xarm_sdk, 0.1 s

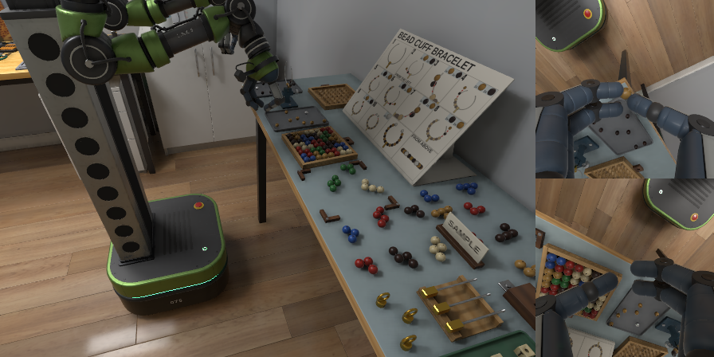R 377 -246 922, 0 1 -100, -58 82 0, 13, tips 0 -16 129, 12 14 130, -12 14 130. L 375 253 922, 0 0 -100, 57 82 0, 3, tips 0 11 129, 12 -10 131, -12 -8 131. Base. Camera 190 -990 1308, 20 75 -63, 97 -26 0
right.set_servo_cartesian([377.4, -246.3, 921.8, 179.7, 0.2, -144.9])
right.set_gripper_position(85)
right.move_thumb(0.0, -15.5, 129.2)
right.move_index(11.5, 14.2, 130.4)
right.move_middle(-11.5, 14.2, 130.4)
left.set_servo_cartesian([375.5, 253.0, 921.7, -179.9, 0.2, 145.5])
left.set_gripper_position(21)
left.move_thumb(0.0, 11.0, 129.3)
left.move_index(11.5, -10.0, 131.3)
left.move_middle(-11.5, -8.3, 130.6)
base.move(0.0, 0.0, 0.0)

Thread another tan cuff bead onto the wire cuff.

right.set_servo_cartesian([378.2, -253.5, 926.9, 178.3, 1.4, -143.6])
right.set_gripper_position(88)
right.move_thumb(0.0, -15.8, 129.3)
right.move_index(11.5, 14.4, 130.2)
right.move_middle(-11.5, 14.4, 130.2)
left.set_servo_cartesian([386.0, 246.9, 914.7, -179.9, 0.1, 144.8])
left.set_gripper_position(11)
left.move_thumb(0.0, 10.1, 128.9)
left.move_index(11.5, -8.2, 130.5)
left.move_middle(-11.5, -8.7, 130.6)
